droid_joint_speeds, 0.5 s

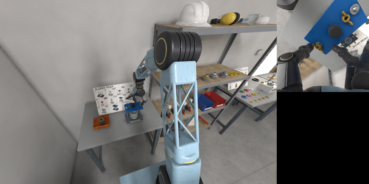R joints 9 26 9 108 -5 46 -38, 681 -19 1004, 1 0 -100, 76 65 1, 54, tips 0 -40 176, 30 122 159, 0 38 178, -30 124 157. Torso joints 493. Camera 23 179 1657, 76 -22 -61, -28 -96 0

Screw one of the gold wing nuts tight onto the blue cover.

[0.00, -0.04, 0.00, 0.03, 0.00, 0.01, 0.00, 0.64, 0.000, 0.000, 0.001, 0.000, 0.000, 0.000, 0.000, 0.000, 0.000, 0.000, 0.000, 0.000, 0.000]
